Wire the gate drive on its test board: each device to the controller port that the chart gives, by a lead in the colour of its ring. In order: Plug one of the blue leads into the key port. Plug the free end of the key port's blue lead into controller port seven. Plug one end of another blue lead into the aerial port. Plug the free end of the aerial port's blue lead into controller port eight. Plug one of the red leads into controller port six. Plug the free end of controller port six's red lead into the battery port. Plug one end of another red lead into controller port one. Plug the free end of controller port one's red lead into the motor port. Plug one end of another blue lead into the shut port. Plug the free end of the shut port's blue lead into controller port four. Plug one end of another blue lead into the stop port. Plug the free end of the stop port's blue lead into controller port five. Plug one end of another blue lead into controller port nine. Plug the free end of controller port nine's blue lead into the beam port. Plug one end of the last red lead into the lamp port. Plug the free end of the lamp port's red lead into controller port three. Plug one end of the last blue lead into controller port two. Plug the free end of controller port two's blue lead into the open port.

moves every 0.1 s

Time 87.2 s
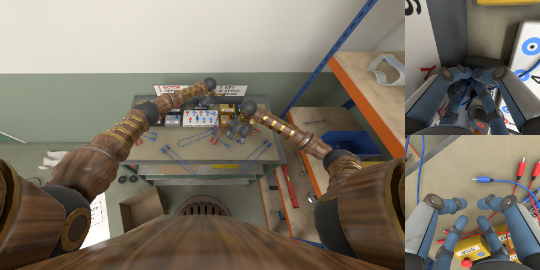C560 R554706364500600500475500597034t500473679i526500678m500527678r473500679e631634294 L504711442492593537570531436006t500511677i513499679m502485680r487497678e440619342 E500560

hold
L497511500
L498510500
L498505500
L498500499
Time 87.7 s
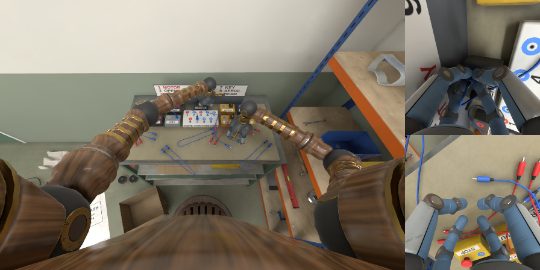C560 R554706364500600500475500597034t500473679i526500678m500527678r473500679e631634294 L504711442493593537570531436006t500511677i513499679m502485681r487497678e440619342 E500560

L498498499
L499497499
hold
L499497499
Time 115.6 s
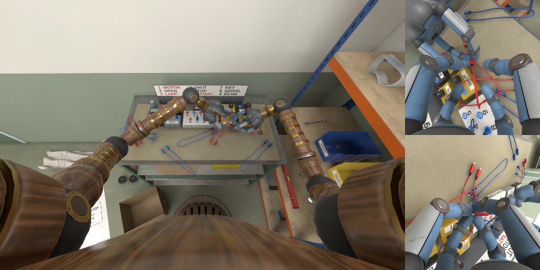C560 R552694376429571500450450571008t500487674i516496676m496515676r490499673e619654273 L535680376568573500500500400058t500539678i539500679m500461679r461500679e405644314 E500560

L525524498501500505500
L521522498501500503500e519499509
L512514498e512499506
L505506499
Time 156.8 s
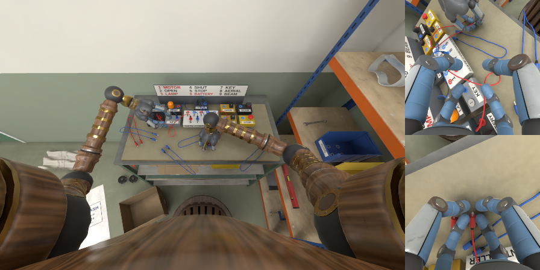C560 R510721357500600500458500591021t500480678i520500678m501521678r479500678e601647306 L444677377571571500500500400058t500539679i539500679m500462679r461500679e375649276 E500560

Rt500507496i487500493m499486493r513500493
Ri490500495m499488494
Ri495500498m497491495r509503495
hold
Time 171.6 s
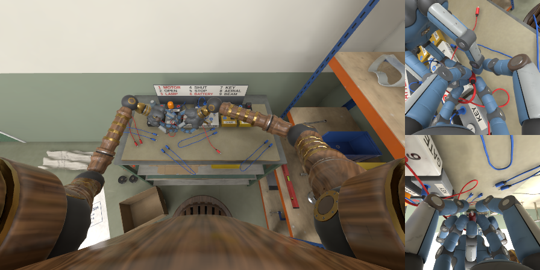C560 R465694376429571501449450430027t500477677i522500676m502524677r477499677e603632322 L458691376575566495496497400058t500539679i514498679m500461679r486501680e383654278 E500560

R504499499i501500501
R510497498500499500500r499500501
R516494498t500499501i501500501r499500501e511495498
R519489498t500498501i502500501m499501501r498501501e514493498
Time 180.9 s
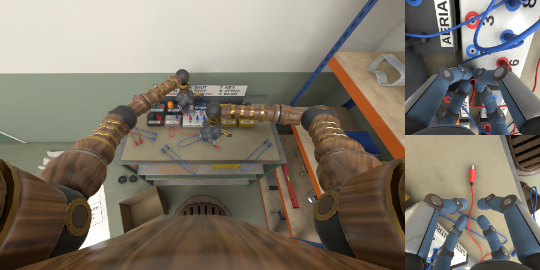C560 R512706360500600501403500474033t500474679i526500678m500526679r474500678e610614331 L471710422501600495571496430006t500512678i512500678m499487679r486501679e416621338 E500560

L499498498
L499497498
hold
hold
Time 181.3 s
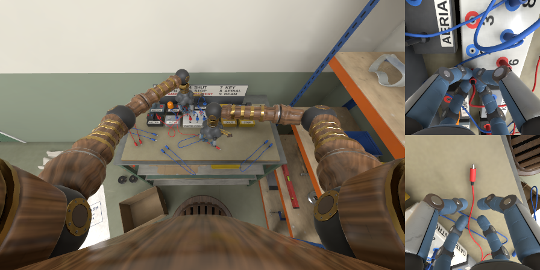C560 R512706359500600501403500474033t500474679i526500678m500526679r474500678e610614329 L471710421501600495571496430006t500512678i512500678m499487679r486501679e415621336 E500560

hold
hold
R504501496500501500500 L500498499t500475483i465500473m501537472r537500472
R510504493 L500499499t500491495i487500492m500514492r514500492
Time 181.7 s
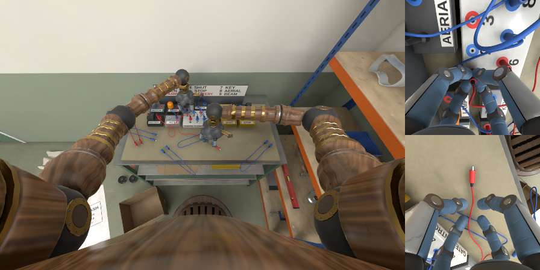C560 R514707358500600500403500475033t500474679i526500678m500526679r474500678e611614329 L471710421501600495571496430007t500513678i512500678m499486679r486501679e415622336 E500560

R519508487500502500500 Lt500501500i501500500m500499500r499500500
R527511483500503500500e522502484 Lt500501500i501500500m500499500
R531514480500503500500 Lt500501499i501500499m500499499r499500499
R531517481500503500500 L500498498t500502499i501500499m500499499r499500499
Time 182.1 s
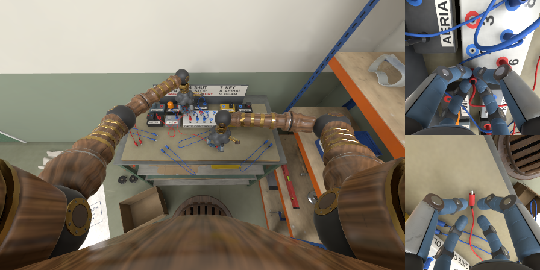C560 R525712351500600501402500479033t500474679i526500678m500526679r474500678e620615322 L471710421501600495571496430012t500515679i515500679m499484680r483501680e415621336 E500560

R522522485 L499494499t500505499i505500499m500494499r495500499
R513525491500501500500 L499487499t500511500i513500500m501488499r489499499
R505519496 L499469500500501499500t500515501i517500501m501484500r485499500
R501510498 L497453499500503497500t500517501i518500501m501483500r483499500e486485505
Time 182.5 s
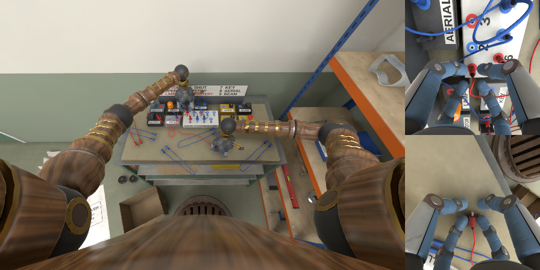C560 R530721348499600501402499480033t500474679i526500678m500526679r474500678e625619315 L471700421502600496570495429038t500529679i528500678m499471679r472500678e413620337 E500560

R499503499 L491447492501509491500t500513500i514500500m501487500r487500500e468490496
L485452482502515484500i508500500r492500500
Rt500499501i501500501 L478468470504518480500t500503500e456526464
L473484462505519479500e460539451
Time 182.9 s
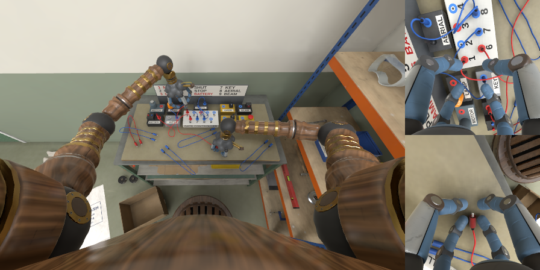C560 R531721348500600501402500480033t500474679i526500678m500526678r474500678e625619316 L465683412525597498550486415058t500539679i538500679m500461679r462500678e395623328 E500560

Rm499501501 L472492458506519479500
Rt500499501 L473494458508519480500
L474495457509518480500
Ri502500500 L474495457509517480500
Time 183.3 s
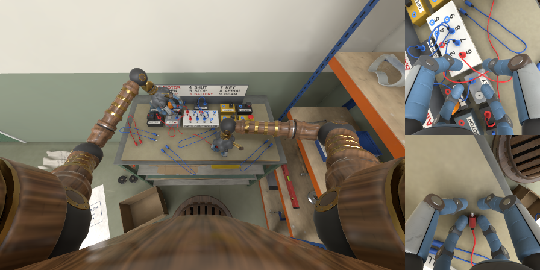C560 R531721349500600501402500480034t500473679i526500679m500527679r474500678e625619316 L455680395552586500521488403058t500539679i538500679m500461679r462500678e382640303 E500560

Rt500499500 L473494455510516481500e488527445
L472494455510514483500e492524446
Ri499500500 L477495463508510487500e492515459
Ri499500500 L486496474504506492500e493506475
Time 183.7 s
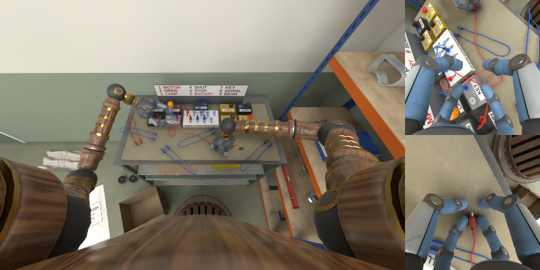C560 R531721349500600501402500480034t500473679i527500679m500526679r474500678e625619317 L445676379569572502503500400058t500539679i538500679m500461679r462500678e378650279 E500560

R500501499m500501500 L494498486501504497500
L499500495500502499500
hold
hold
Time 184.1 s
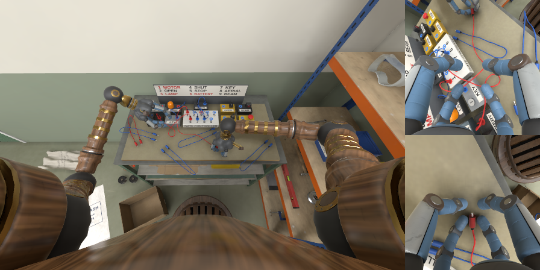C560 R531721349500600500402500480034t500473679i527500679m500526679r474500678e625619316 L444677377571571500500500400058t500539679i538500679m500461679r462500678e377651276 E500560

R500501499500500500500t500501500i499500500m500499500r501500500 L500499498
R500500499t500507500i493500500m500493500r506500500
Rt500509500i492500500m500492500r508500500
Rt500504498i494500497m500494497r506500497
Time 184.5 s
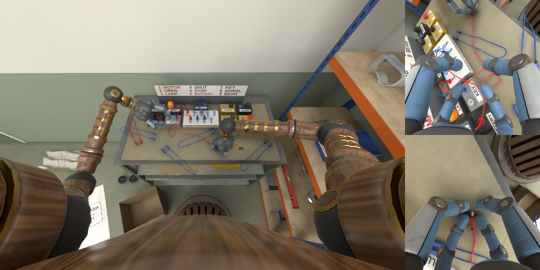C560 R531721349500600500402500480021t500480679i521500679m500521679r479499679e625619316 L444676376571571500500500400058t500539679i538500679m500461679r462500678e377651276 E500560

Rt500506496i489500494m500489494r511500494
Rt500507495i488500493m500487492r513501492
Rm499488494r512502494
Rt500503499
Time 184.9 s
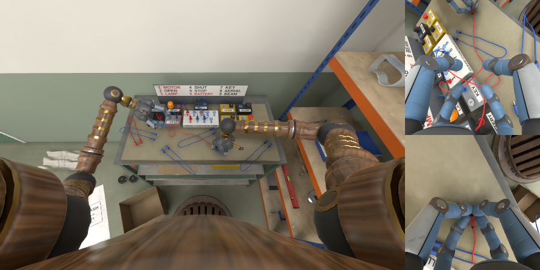C560 R531721349500600500402500480010t500487674i511500673m503515675r484496675e625619316 L444676376571571500500500400058t500539679i538500679m500461679r462500678e377651276 E500560

Ri497500499
hold
R500495499
R500487499
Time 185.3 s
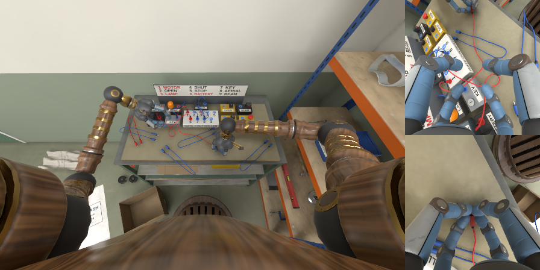C560 R531720349500600500402500480009t500487674i511500673m504515675r484496676e625619316 L444676376571571500500500400058t500539679i538500679m500461679r462500678e377651276 E500560

R499468500500498503500
R496451501500495507500
R484447507501491512500e514477502
R468453513501488516500
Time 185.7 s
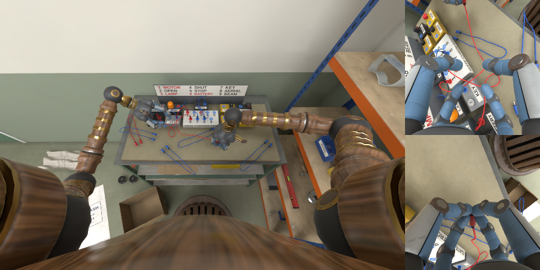C560 R525701351487599501405488471009t500487674i511500673m504515675r484496676e630612317 L444676376571571500500500400058t500539679i538500679m500461679r462500678e377651276 E500560

R454469520502486519500
R445485524504485521500
R441496525506485522500
R440500525507485523500
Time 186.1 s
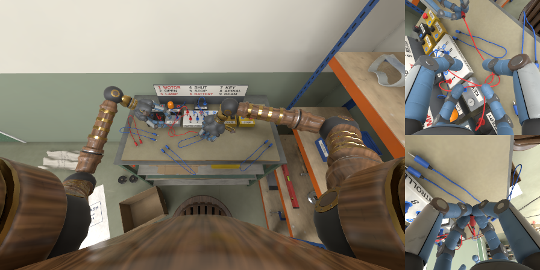C560 R500694361458591500422464449009t500487674i511500673m504515675r484496676e625615319 L444677376571571500500500400058t500539679i538500679m500461679r462500678e377651276 E500560

R440501525508486522500e473525504
R441500526509488521500e469524506
R443500524508491518500e466523507
R449501522507493515500e465521508
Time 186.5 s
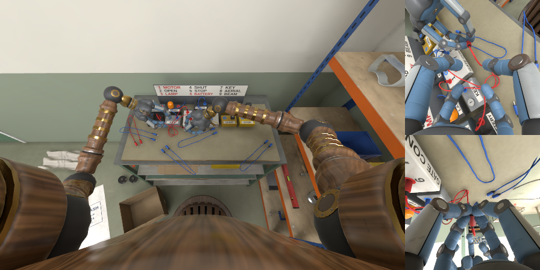C560 R474694372435576499444451433009t500487674i511500673m504515675r484496676e612625322 L444677376571571500500500400058t500539679i538500679m500461679r462500678e377651276 E500560

R462501516506496510500e472514506
R477500509504499506500
R490499503502500503500
hold
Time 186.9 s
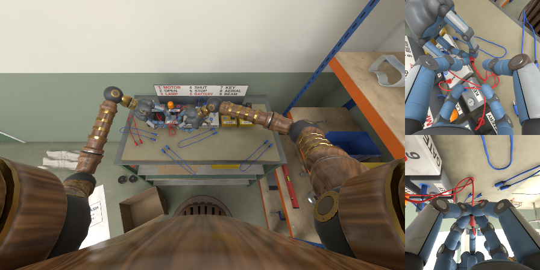C560 R465694376429571500450450429009t500487674i511500673m504515675r484496676e604628324 L444677376571571500500500400058t500539679i538500679m500461679r462500678e377651275 E500560

R501500499
R501500499
L501500499
L505503499
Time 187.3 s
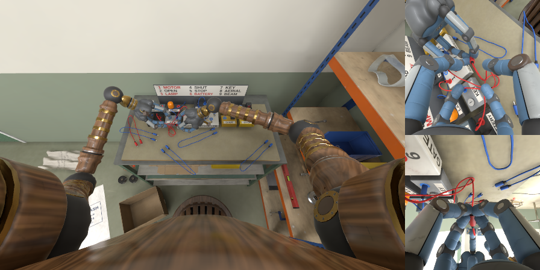C560 R465694376429571500450450429009t500487674i511500673m504515675r484496676e604629324 L444677376571571500500500400058t500539679i538500679m500461679r462500678e377651275 E500560

L510507499500500501500
L519515498
L526522498500500502500
L528524498
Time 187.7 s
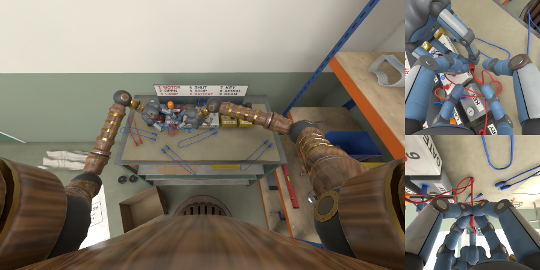C560 R465694376429571500450450429009t500487674i511500673m504515675r484496676e604629324 L451683376570572500500500400058t500539679i538500679m500461679r461500678e381654276 E500560

L524522499501499501500
L516515499
L508507498e501500503
L503502498e497497504
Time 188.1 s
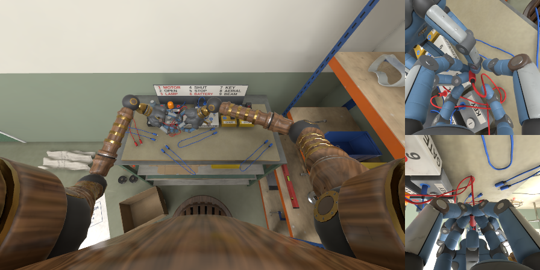C560 R464694376429571500450450429009t500487674i511500673m504515675r484496676e604629324 L458690376569572501501500400058t500539679i538500679m500461679r461500678e385657275 E500560

Le499498504
hold
hold
Li489500501r511500501
hold
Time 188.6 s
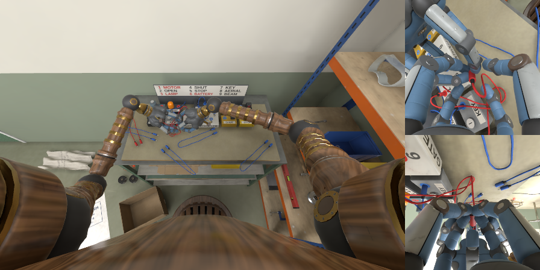C560 R465694376429571500450450429009t500487674i511500673m504515675r484496676e604629324 L458691376569572501501500400058t500539679i538500679m500461679r462500679e385657275 E500560

Li489500501r511500501
Li489500500r511500500
Li489500500r511500500
Li489500500r511500500
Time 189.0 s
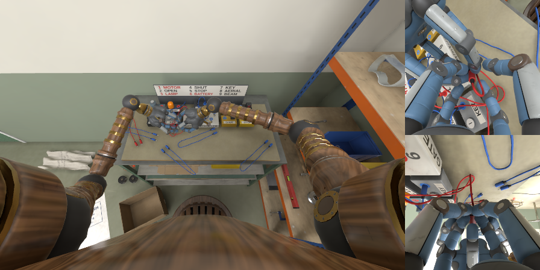C560 R465694376429571500450450429009t500487674i511500673m504515675r484496676e604629324 L458691376569572501501500400058t500539679i523500680m500461679r476500680e385657275 E500560

Li490500499r511500499
hold
Li495500498r506500498
Li492501496
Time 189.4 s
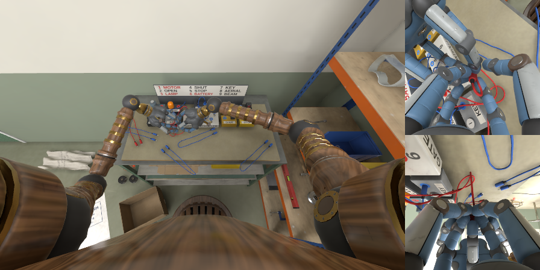C560 R465694376429571500450450429009t500487674i511500673m504515675r484496676e604629324 L458691376569572501501500400058t500539679i516500681m500461679r484500681e385657275 E500560

Li489501495
Li486502493
Li485502492r506499497
Ri498500499m497494497r506503497 Li485502491r510498495
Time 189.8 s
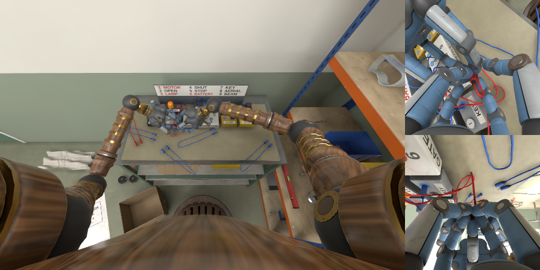C560 R464694376429571500450450429009t500487674i510500673m504515675r484496675e604629324 L458691376569572501501500400058t500539679i512500679m500461679r483501681e385657275 E500560

Ri499500500m499498499r502501499 Lr515498493
Rt500499500i501500500m500501500r499500500 Lr519497490
Rt500498500i502500500m500501500r498500500 Li487501492r521497488
Rt500497500i502500500m500502500r498500500 Li487501492r522498487
